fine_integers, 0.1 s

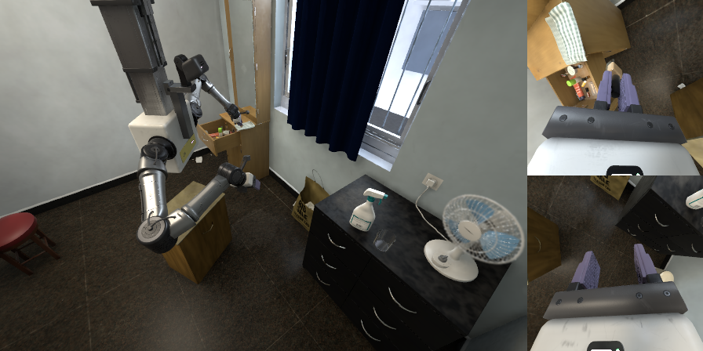R 465 -236 1110, 39 47 -79, 92 -21 33, 55. L 226 714 938, 19 46 -87, 12 -89 -45, 14. Base. Camera 598 -953 1790, -8 76 -65, 100 9 -1
46498,-23568,110952,-21559,-19123,-9698,5543,22642,71373,93835,-26466,-944,-2883,1423,0,0,0

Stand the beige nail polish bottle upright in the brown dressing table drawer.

46493,-23511,110940,-21553,-19117,-9707,5543,22673,71480,93886,-26459,-943,-2886,33,-1021,1125,1
